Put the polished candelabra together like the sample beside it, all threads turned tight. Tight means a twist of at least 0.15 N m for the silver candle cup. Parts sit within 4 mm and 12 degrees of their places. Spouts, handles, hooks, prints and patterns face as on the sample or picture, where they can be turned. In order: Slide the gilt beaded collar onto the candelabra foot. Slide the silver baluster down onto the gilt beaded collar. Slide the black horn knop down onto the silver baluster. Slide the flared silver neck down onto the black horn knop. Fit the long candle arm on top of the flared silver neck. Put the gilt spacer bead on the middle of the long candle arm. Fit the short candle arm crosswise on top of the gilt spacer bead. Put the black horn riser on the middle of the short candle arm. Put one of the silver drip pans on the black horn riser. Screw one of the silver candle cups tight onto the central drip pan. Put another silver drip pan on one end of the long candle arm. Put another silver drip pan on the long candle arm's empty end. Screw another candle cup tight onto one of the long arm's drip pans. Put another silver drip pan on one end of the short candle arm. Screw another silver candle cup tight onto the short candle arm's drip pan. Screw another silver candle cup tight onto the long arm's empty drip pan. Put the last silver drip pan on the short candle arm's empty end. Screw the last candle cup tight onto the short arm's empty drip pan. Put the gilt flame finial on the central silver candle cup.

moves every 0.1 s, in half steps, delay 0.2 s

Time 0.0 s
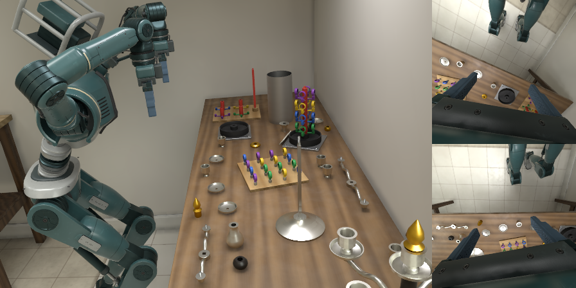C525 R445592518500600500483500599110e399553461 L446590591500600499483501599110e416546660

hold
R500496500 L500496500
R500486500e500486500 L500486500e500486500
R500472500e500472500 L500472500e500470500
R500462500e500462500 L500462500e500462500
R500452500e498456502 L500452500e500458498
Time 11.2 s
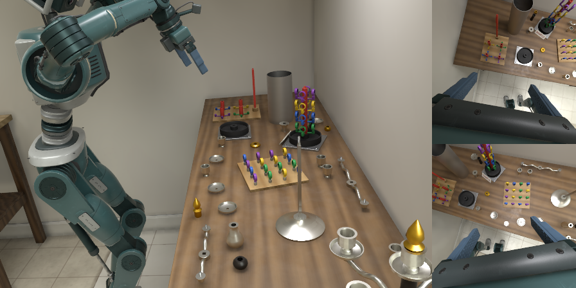C525 R479570534538591518542500409110e419532462 L456570660542591497492500400110e373530707

R537568546506492492460
R541572550505492490460e538502526
R541574552505490490468e542502532
R543574552507490490500e546510533
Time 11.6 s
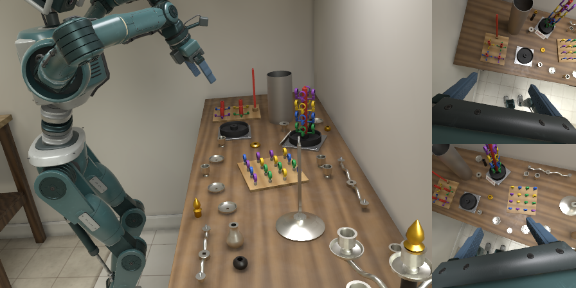C525 R487584543542588523548500412083e426533466 L456570660542591497492500400110e373530707

R543576554508492492500
R543576552508492492500
R541576552507490490500
R541576552507490490500
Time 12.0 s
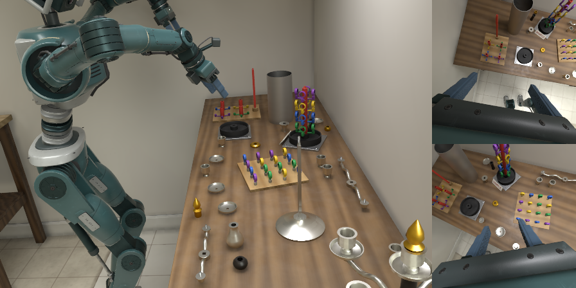C525 R497601555546583530554500416060e437536474 L456570660542591497492500400110e373530707

R543574554507492490500e547534549
R545574553507492490500e545538553
R545576553507492490500e541548550
R543576552508492492500
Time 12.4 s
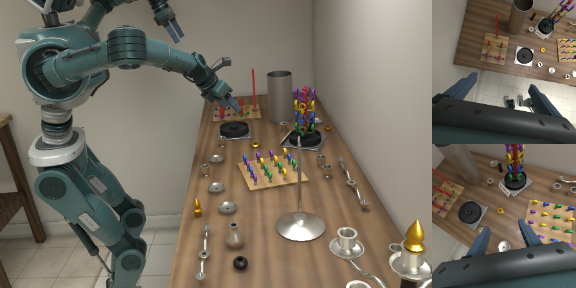C525 R506618567550578537560500420060e447544485 L456570660542591497492500400110e373530707

R543574552508490492500
R545572551507492490500
R543570550507492490500
R539566546508492492500e517560555
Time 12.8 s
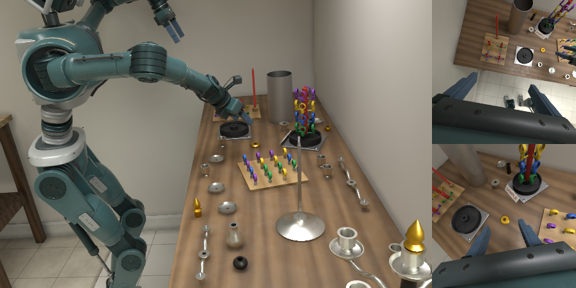C525 R515635579552573545565500424060e454558497 L456570660542591497492500400110e373530707

R530548534506494494500
R521532523504496496500
R513516511
hold
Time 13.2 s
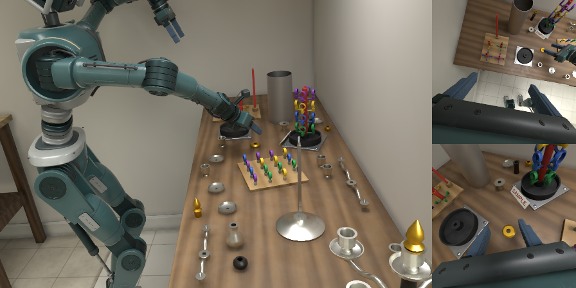C525 R522646587553568551569500428060e457568506 L456570660542591497492500400110e373530707

hold
hold
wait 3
R504524498
R506544498500502498500
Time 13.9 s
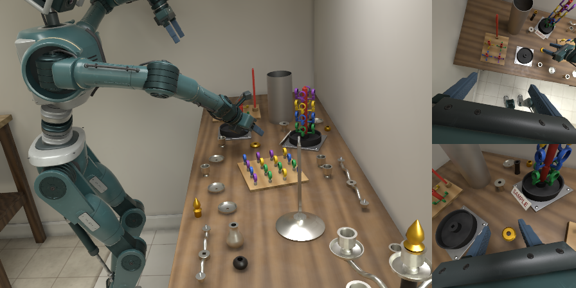C525 R522647587553568551569500427060e457569507 L456570660542591497492500400110e373530707

R504544500
R502532500
R500524500
R500520500
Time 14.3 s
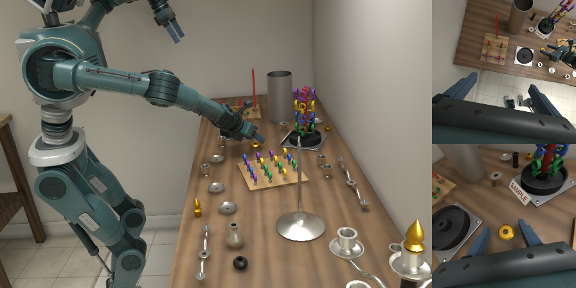C525 R523655587554568550568500427060e456577508 L456570660542591497492500400110e373530707

R502510500
R500504500
hold
hold
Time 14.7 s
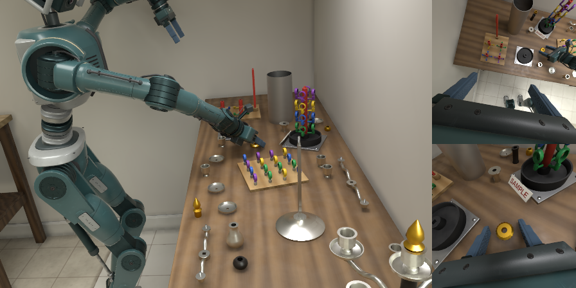C525 R523658587554568550568500427060e456579509 L456570660542591497492500400110e373530707

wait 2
R500500500500500500460
R500500500500500500460
R500500500500500500460
R500500500500500500460
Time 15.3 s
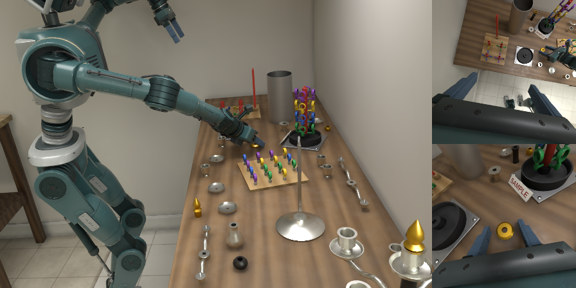C525 R523658587554568550568500427049e455579509 L456570660542591497492500400110e373530707

R500500500500500500460
hold
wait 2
R496470500e506470494
R490442503e507450484
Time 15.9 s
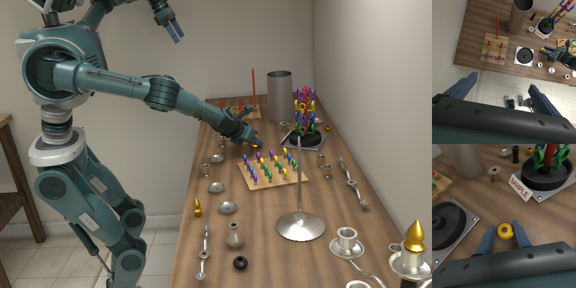C525 R523658587554568550568500427037e455579509 L456570660542591497492500400110e373530707

R480432505498496500500e505446478
R469434510500490500500e503444480
R459426514500484502500e501434480
R449418517500480502500e497426480 Le500500500
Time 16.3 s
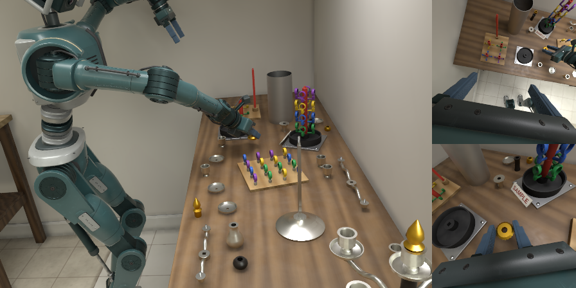C525 R520646588553568551570499428037e457568505 L456570660542591497492500400110e373530707

R443414519500480500500e493418482
R439412522500478500500e489414489
R439412520500478500500e485426485
R441410519500478500500e483446479
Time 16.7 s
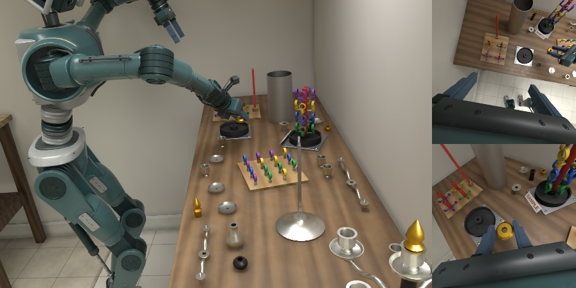C525 R508628592545568558579500439037e455551501 L456570660542591497492500400110e373530707

R441408521500478500500
R441408521500478500500
R439410522500478500500
R441412521500478500500
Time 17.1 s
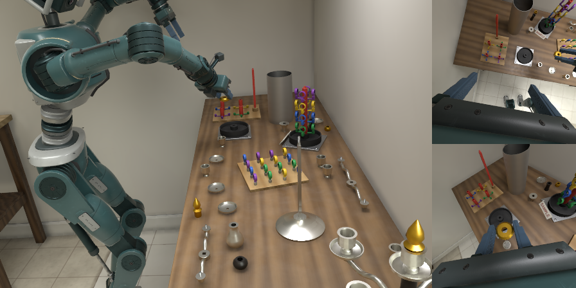C525 R495608596534568565588500453037e451537497 L456570660542591497492500400110e373530707

R443414519500480500500
R447420519500480500500
R459438514500484500500
R473458510502490500500
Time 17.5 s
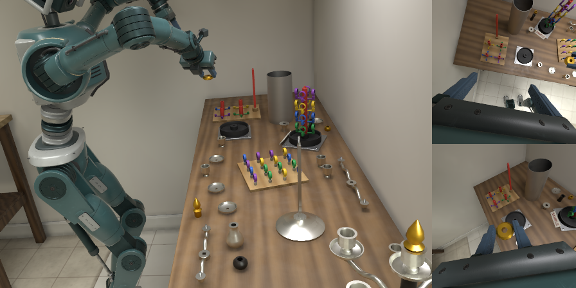C525 R482589601524568569595500468037e447532493 L456570660542591497492500400110e373530707

R486478505
R496494502500498500500
R502500500
hold
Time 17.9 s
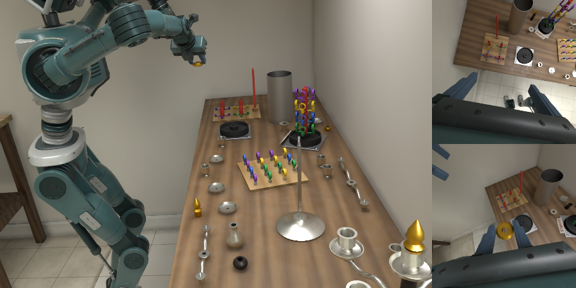C525 R477581603519568571597500475037e446531492 L456570660542591497492500400110e373530707

hold
R500500500
B502497497
B506491491
B510484484
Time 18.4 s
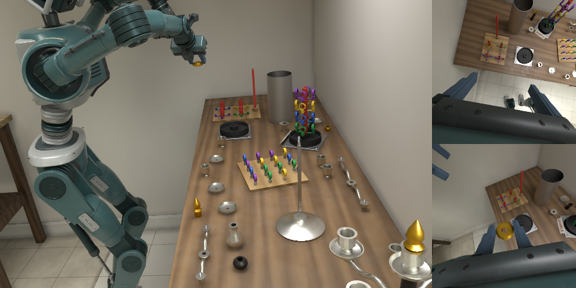C525 R477581602519568571597500475037e446531492 L456570660542591497492500400110e373530706

B514479479
B517474474
B519470471
B521467468
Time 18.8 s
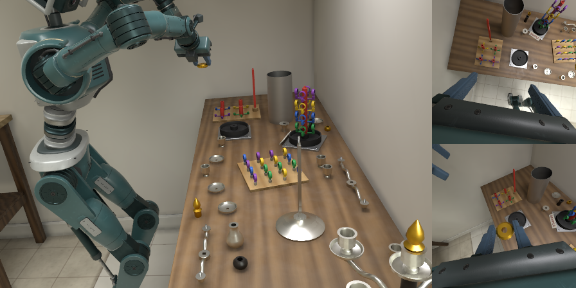C525 R484581589522568570595500470037e448531479 L467570648542591494487500401110e389530697

B522466466
B522465465
B521466467
B520468469
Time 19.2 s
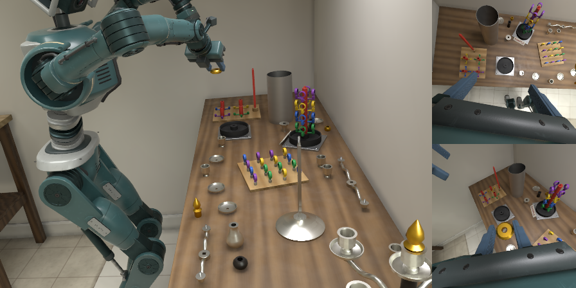C525 R497581563529568567592500460037e449531456 L485570624541591490477500403110e413530680

B517472472
B515476476
B512481481
B508487487
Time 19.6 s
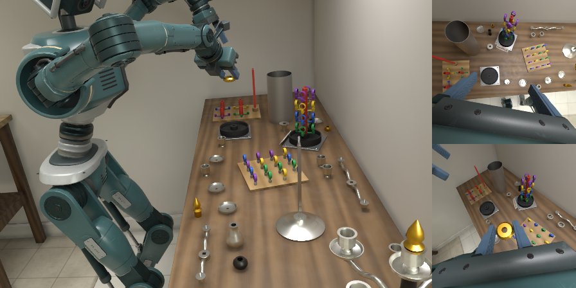C525 R505581538535568564588500452037e448531437 L500570599540591486468500405110e432530663

B504494493
B503497496
B508494492
B516487483
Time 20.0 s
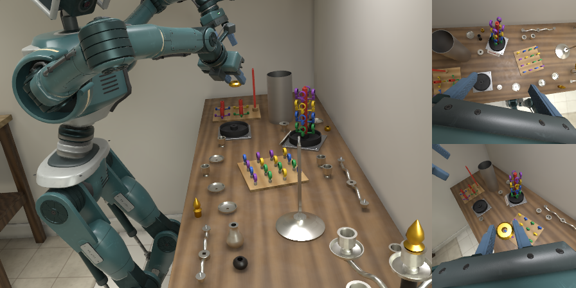C525 R508581529538568563586500449037e447531432 L504570590539591485464500407110e437530658

B524479474
B531473467
B535469462
B537466460
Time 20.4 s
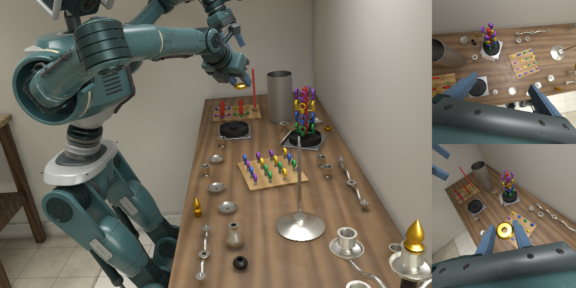C525 R514581515541568560583500444037e448531418 L514570576539591482459500409110e455530645

B538466459
B537467460
B533471464
B528475470
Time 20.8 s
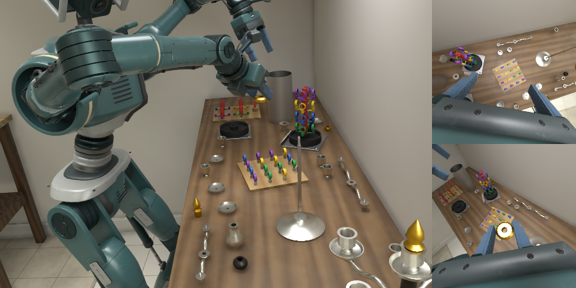C525 R525581482549568555575500434037e447531394 L533570542536591478448500415110e482530618

B521481476
B514488484
hold
hold
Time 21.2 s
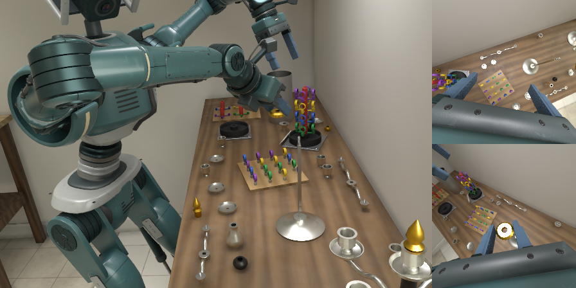C525 R530581458553568550569500428037e445531380 L543570518534591475441500420110e497530601

hold
hold
hold
hold
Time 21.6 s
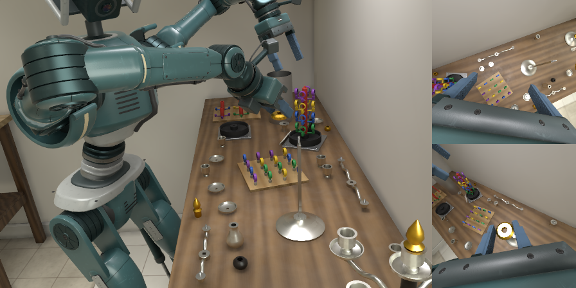C525 R529581458553568550569500427037e445531381 L543570518534591475440500420110e497530601

hold
R500524500
R502546498
R502544498
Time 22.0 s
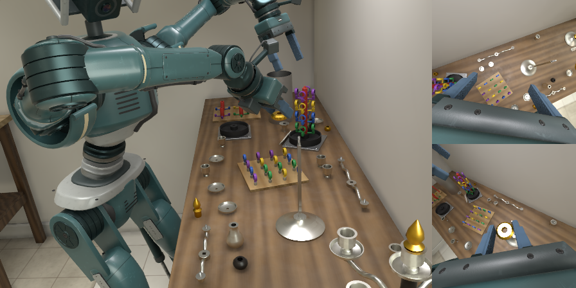C525 R530581458554568550569499427037e445532380 L543570517534591475440500420110e497530601

R502532500
R500518500
hold
hold
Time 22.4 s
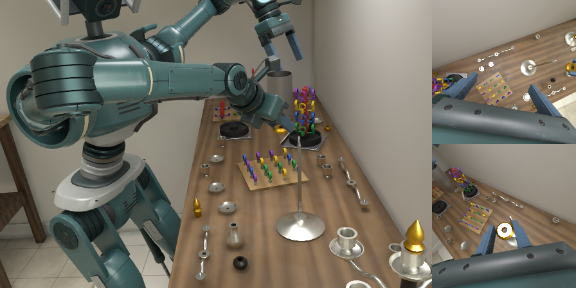C525 R530590457553568550569500427037e447534380 L543570517534591475440500420110e497530601

hold
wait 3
R527502508
R549504517
R549508519
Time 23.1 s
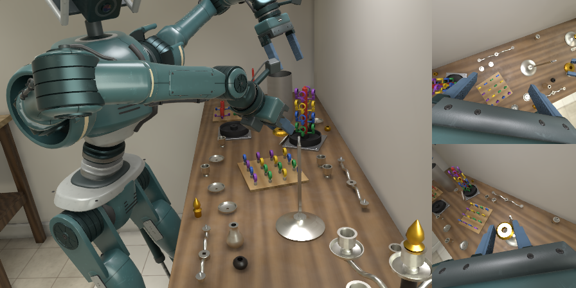C525 R532591458553568550568500427037e449535381 L543570517534591475440500420110e497530601

R537508514
R520512507
R506518502
R502522500
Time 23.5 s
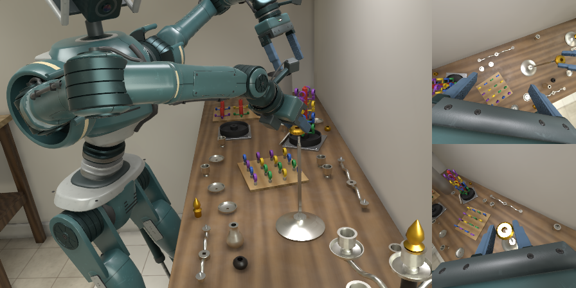C525 R540593461553568550569500427037e456538386 L543570517534591475440500420110e497530601

R500524500
R498528500
R498530500e506504504
R500538500e508506506
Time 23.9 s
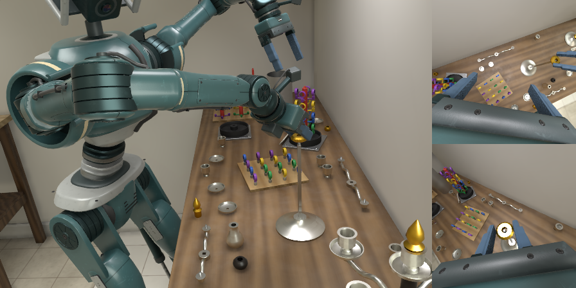C525 R541599461553568550569500427037e457540386 L543570517534591475440500420110e497530601

R500550498
R500568498
R500580500
R500584500e518548505
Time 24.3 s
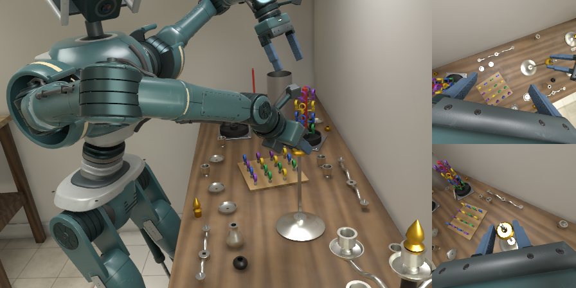C525 R541610461553568550569500427037e460543387 L543570517534591475440500420110e497530601

R500584500e514560501
R498584500
R500584500
R500582500
